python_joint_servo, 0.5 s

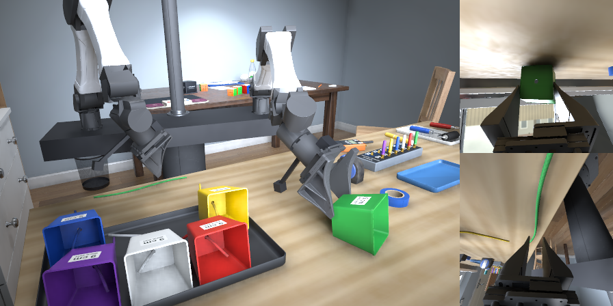R joints 22 26 121 30 56 -84, 341 -123 36, -16 53 -83, -96 -29 0, 25. L joints 15 60 73 -5 121 27, 685 211 49, 79 33 -52, -43 90 -7, 65. Camera 1145 -143 364, -90 26 -34, 29 96 -3
right.servo_j([0.387, 0.446, 2.116, 0.522, 0.983, -1.462])
right.gripper.move(0.025)
left.servo_j([0.256, 1.047, 1.268, -0.085, 2.117, 0.469])
left.gripper.move(0.065)

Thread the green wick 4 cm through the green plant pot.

left.servo_j([0.345, 0.801, 1.677, -0.194, 2.209, 0.565])
left.gripper.move(0.055)
